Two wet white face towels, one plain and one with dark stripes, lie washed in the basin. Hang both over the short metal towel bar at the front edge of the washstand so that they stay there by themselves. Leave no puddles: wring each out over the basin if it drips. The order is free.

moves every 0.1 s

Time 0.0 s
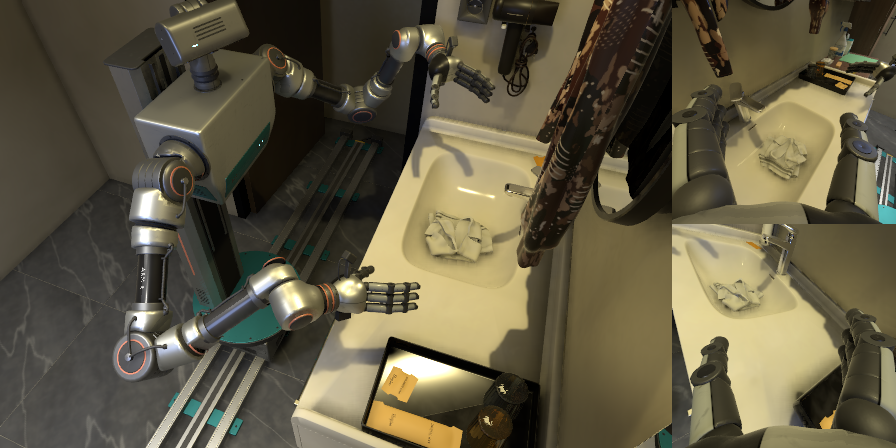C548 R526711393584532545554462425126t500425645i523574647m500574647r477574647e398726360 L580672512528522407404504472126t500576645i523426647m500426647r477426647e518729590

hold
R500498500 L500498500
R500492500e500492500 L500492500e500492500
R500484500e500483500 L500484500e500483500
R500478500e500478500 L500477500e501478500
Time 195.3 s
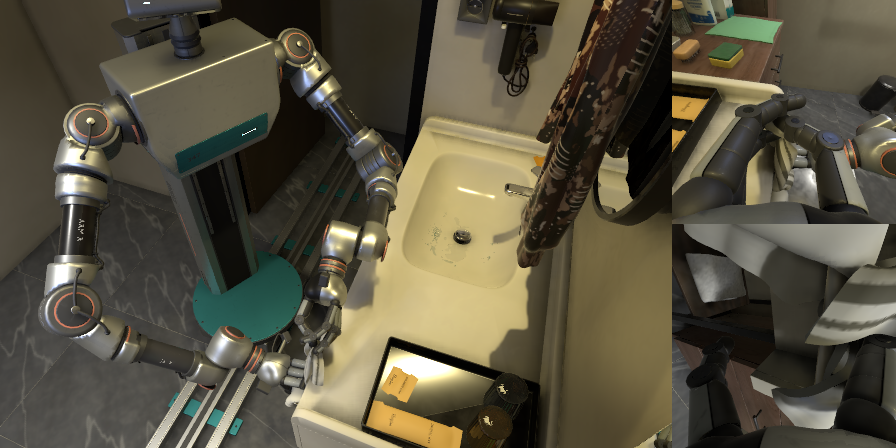C548 R484773359585544472542410487117t500432646i523568646m500567647r477568646e367699370 L484721363473535410404500529000t500496639i523513640m500485652r477493642e527713494

R508501496t500507499i500488500m500488500r500487500
Rt500506499i500488500m500489499r500487500
Rt500506500i500488500m500489500r500487501
Rt500506500i500487500m500488500r500487500
Rt500507500i500488500m500488500r500487500
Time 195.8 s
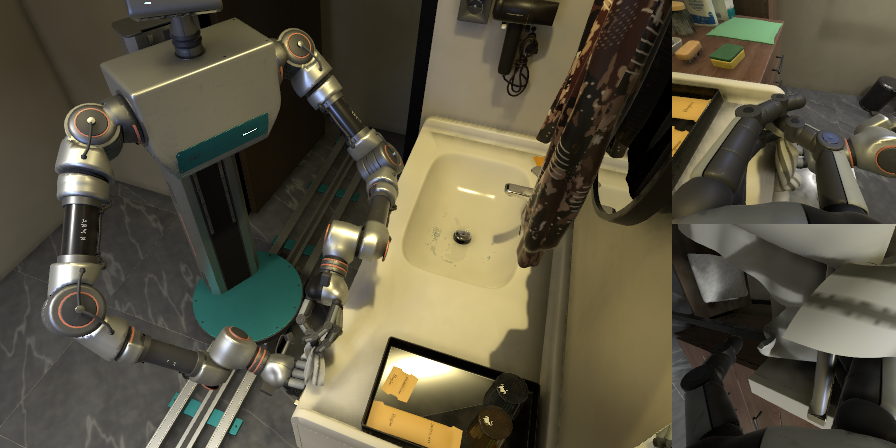C548 R486773358584547473544412486086t500443645i523548646m500546647r477547647e369698369 L485721363473535410404500529000t500496639i523513640m500485652r477493642e528713494

Rt500509500i500488500m500488500r500488500
Rt500510500i500488500m500488500r500488500
Rt500511500i500488500m500488500r500488500
Rt500511500i500488500m500488500r500488500
Rt500511500i500488500m500488500r500488500
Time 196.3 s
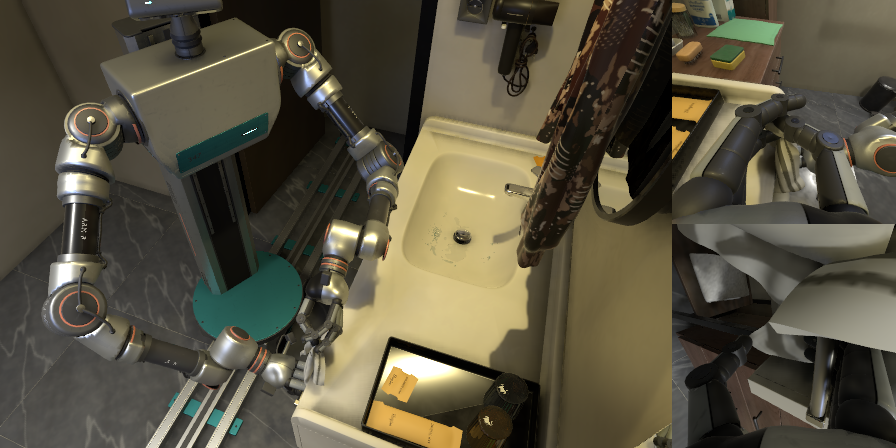C548 R486773358584548473546412485059t500454645i523532646m500530647r477531646e369697369 L485720364473534410404500529000t500496639i523513640m500485652r477493642e528713494

Rt500511500i500488500m500495500r500490500
Rt500512500i500495500m500494500r500495500
Rt500512500i500496500m500499500r500496500
Rt500512500i500501500r500501500
Rt500503500i500499500m500498500r500499500
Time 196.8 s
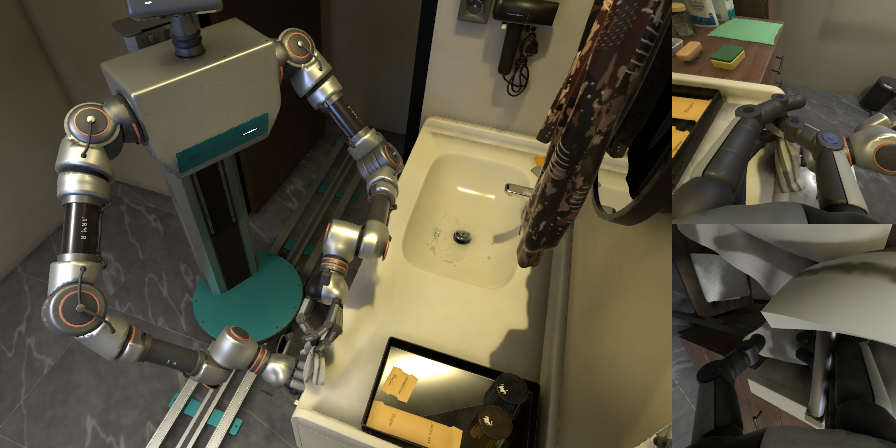C548 R486773358583548473546413485033t500471645i523521647m500522647r477521647e370697368 L485720364473534410404500529000t500496639i523513640m500485652r477493642e528713494

Rt500507498i500494499m500493499r500494499
Rt500515495i500488497m500487497r500488497
Rt500524490i500484495m500483495r500484495
Rt500522491i500486496m500485495r500486496
Rt500495504i500507503m500507502r500508503
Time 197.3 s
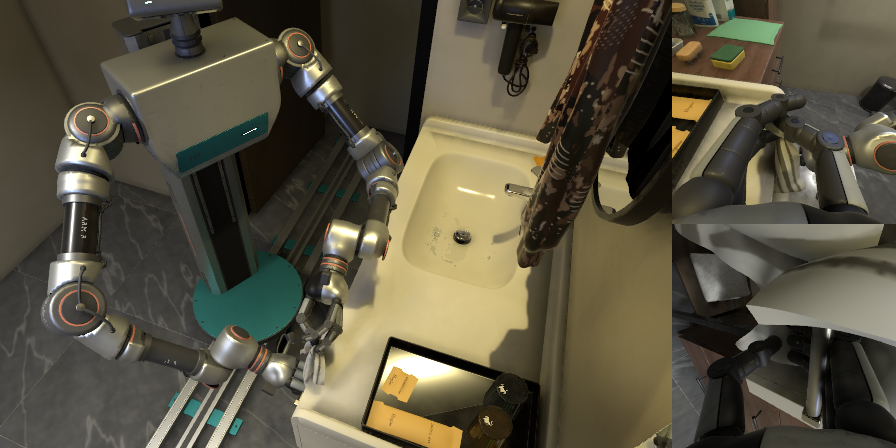C548 R486772358583549473546413485000t500492638i523509643m500509643r477508643e370696368 L485720364473534410404500529000t500496639i523513640m500485652r477493642e528713494

Ri500512504m500513504r500514504
Ri500514504m500514504r500515504
R500502500i500508502m500509502r500509502
Ri500504501r500505501
Rt500498500i500501500m500502500
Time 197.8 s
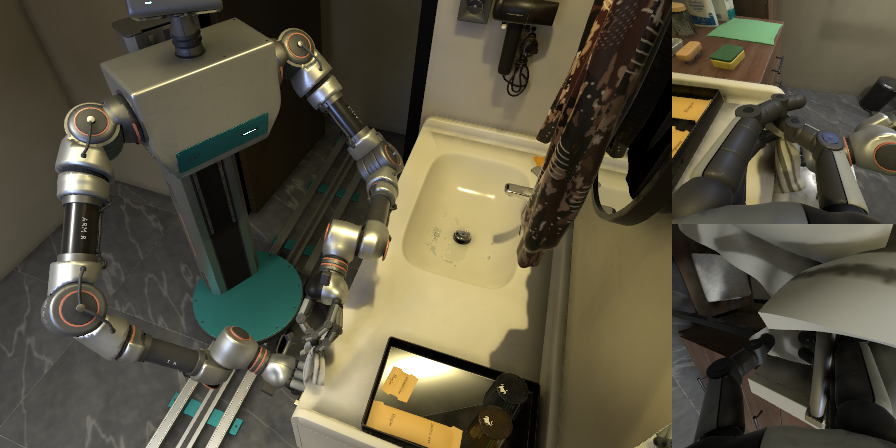C548 R486773358583549473547413485025t500480645i523524648m500524648r477524648e370696368 L485720364473534410404500529000t500496639i523513640m500485652r477493642e528713494

R501499500i500499500m500500499r500500499
Ri500498499m500498499r500498499
Ri500497499m500497499r500497499
Ri500496499m500496500r500497500
R500499500m500496500r500497500
